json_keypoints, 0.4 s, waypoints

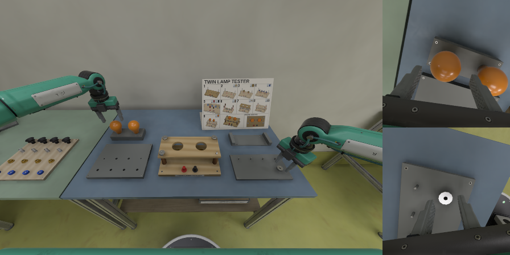R 444 -406 52, 0 0 -100, -91 -41 0, 38. L 668 418 130, 0 0 -100, 17 -99 0, 79. Base. Head 0 42. Camera 138 -1 553, 74 0 -67, 0 -100 0
{"right": {"points": [444.5, -406.0, 172.3, 470.3, -394.0, 52.2, 417.5, -417.5, 52.4]}, "left": {"points": [668.7, 418.0, 249.9, 676.5, 369.2, 129.9, 659.9, 466.7, 129.9]}, "base": [0.0, 0.0, 0.000], "head": [0.001, 0.735]}

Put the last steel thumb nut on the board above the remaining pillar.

{"right": {"points": [446.9, -405.0, 159.1, 470.7, -389.8, 39.0, 421.8, -420.8, 39.3]}, "left": {"points": [669.0, 418.4, 249.5, 676.7, 369.5, 129.5, 660.2, 467.0, 129.5]}, "head": [-0.002, 0.734]}
